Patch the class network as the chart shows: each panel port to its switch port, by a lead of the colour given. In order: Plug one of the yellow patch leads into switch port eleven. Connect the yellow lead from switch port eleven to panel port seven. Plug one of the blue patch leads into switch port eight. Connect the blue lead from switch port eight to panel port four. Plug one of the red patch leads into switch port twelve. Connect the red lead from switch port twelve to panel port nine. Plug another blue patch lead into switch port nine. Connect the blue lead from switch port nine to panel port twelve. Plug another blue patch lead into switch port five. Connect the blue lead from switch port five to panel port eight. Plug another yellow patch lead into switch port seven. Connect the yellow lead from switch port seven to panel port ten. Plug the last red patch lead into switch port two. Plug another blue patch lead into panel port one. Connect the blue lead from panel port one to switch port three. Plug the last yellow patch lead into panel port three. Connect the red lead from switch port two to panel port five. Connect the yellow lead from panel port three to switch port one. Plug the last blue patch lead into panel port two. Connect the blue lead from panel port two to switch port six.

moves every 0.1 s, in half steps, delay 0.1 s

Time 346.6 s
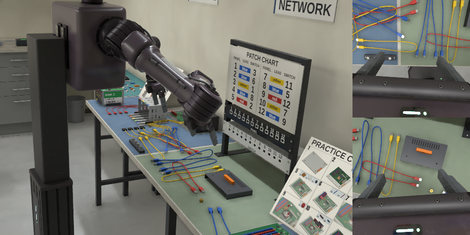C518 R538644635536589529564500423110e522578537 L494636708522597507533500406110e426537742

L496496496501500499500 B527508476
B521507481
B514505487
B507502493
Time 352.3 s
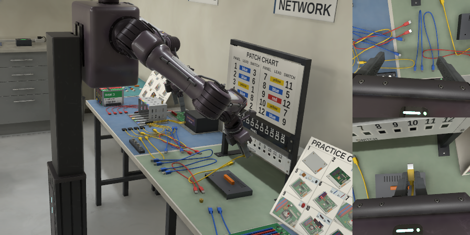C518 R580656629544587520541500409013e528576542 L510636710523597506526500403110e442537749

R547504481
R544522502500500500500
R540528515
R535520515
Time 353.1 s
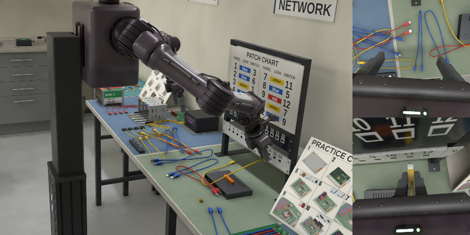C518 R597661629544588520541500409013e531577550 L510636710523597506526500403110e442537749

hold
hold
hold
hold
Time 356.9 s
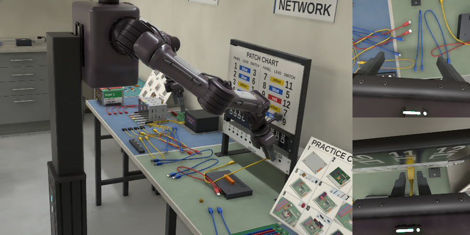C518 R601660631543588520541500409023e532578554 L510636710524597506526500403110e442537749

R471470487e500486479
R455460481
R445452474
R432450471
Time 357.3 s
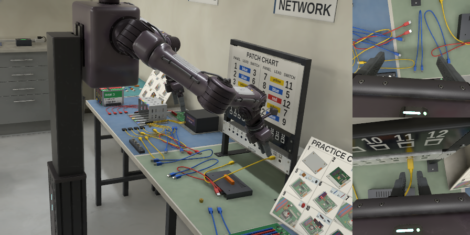C518 R593652627543588520541500409023e531574545 L510636710523597506526500403110e442537749

R426446468
R425446467
R431448469
R447458478499500501500
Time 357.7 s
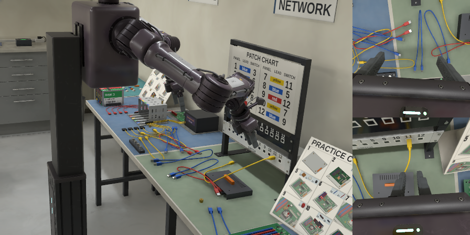C518 R577640620544588520541500409023e526569533 L510636710524597506526500403110e442537749

R464472486e499482486
R483486492
hold
hold
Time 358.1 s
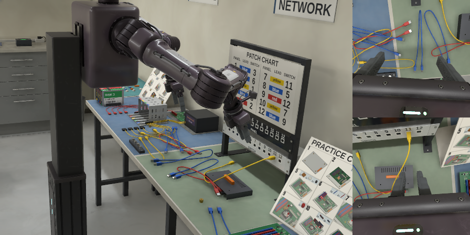C518 R573637618543588519541500409023e526567531 L510636710523597506526500403110e442537749

R497498500
B500501500
B501508500
B504521499
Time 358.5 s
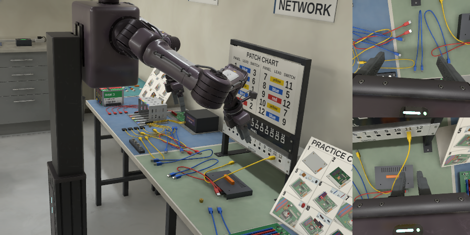C518 R572637619543588520541500409023e525567532 L510636711523597507526500403110e442537750

B507535499
B508545499
B509548499
B509545499
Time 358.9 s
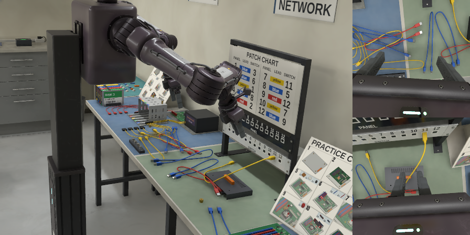C518 R567636637543588519541500409023e521567551 L506636730524597506526500403110e437537768

B507537499
B504524499
B502509499
hold
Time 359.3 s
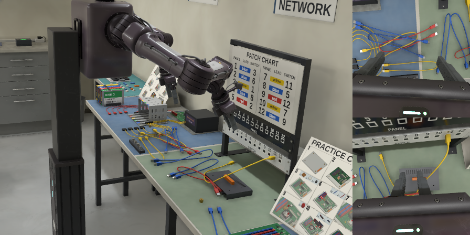C518 R564636649543588518540499409023e517566560 L503636742524597506525499403110e436537780

hold
hold
hold
hold
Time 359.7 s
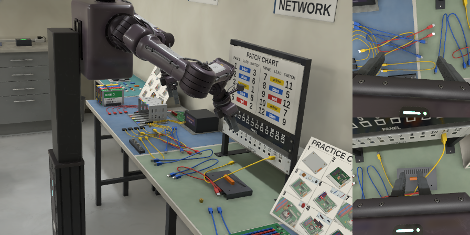C518 R565637646543588519540500409023e518567560 L504636739523597506525500403110e435537779

hold
hold
hold
hold
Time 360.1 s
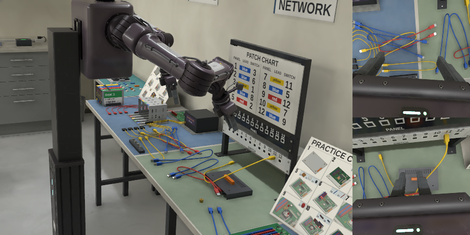C518 R565636648543588519540500409023e518567561 L503636740524597506525500403110e435537779

R500518524503496494500
R501538555504492490500
R502552575505488488500
R502558583506488487500
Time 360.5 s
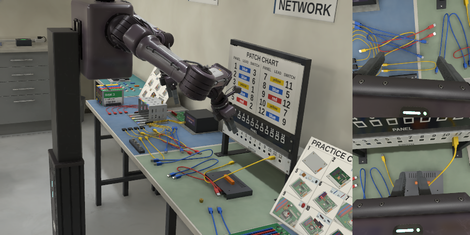C518 R566644657547585524545500411023e518572566 L503636740524597506525500403110e435537779

R502558583509488484500
R501558582509486484500e509532549
R502558583511486485500
R504558585511486485500
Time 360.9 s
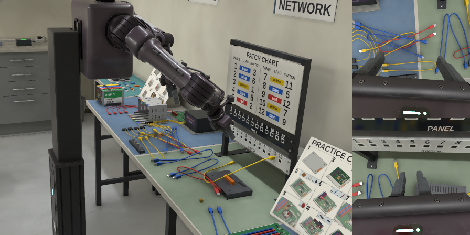C518 R567657676553578534554500416023e520580577 L503636740524597506525500403110e435537779

R502562578509486487500
R503562571508488488500
R505562554507492490500e499528567
R506560532505496494500
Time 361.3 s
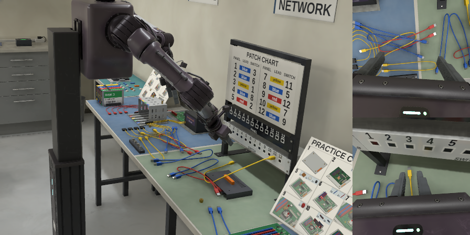C518 R568672691556572542560500420023e520588591 L503636740524597506525500403110e435537779

R506548514
R502534504
R501514501
hold
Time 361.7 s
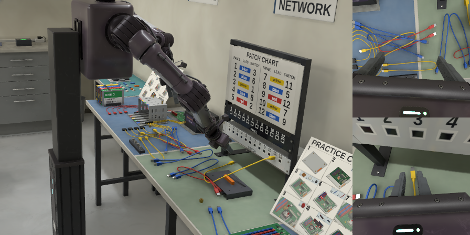C518 R569680694556571543561500421023e518591597 L503636740524597506525500403110e435537779

hold
R506516500
R516534504500498500500
R516544506
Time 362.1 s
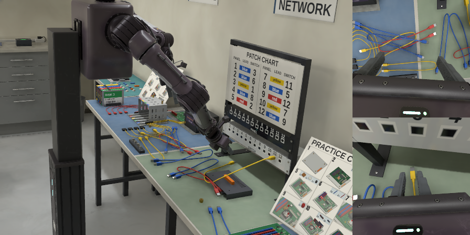C518 R571684694556571544561500421023e517592600 L503636740524597506525500403110e435537779

R516544506
R510540504
R504532501
R501524499
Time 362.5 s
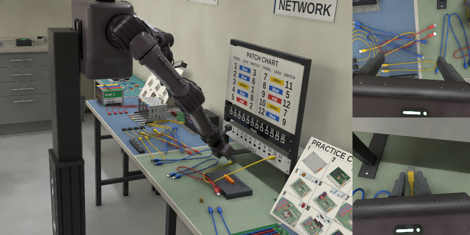C518 R574693696556571544562500421023e514596608 L503636740524597506525500403110e435537779

R500514497
R500506497
R499500499
hold
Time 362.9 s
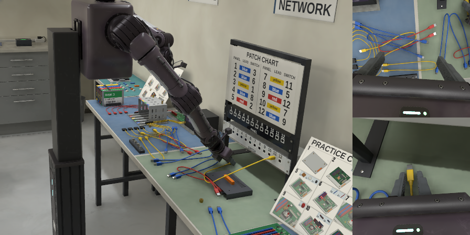C518 R574695696556571544562500421023e513597610 L503636740524597506525500403110e435537779

R499500499500500500477
hold
hold
hold
hold
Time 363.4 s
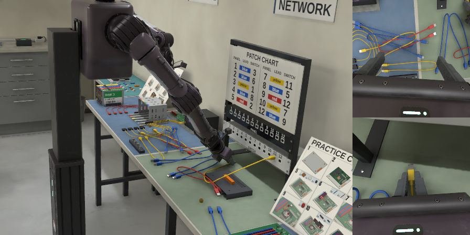C518 R574695696556570544562500421013e512597610 L503636740524597506525500403110e435537779

hold
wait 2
R496474496e516486485
R491448492
R493428480
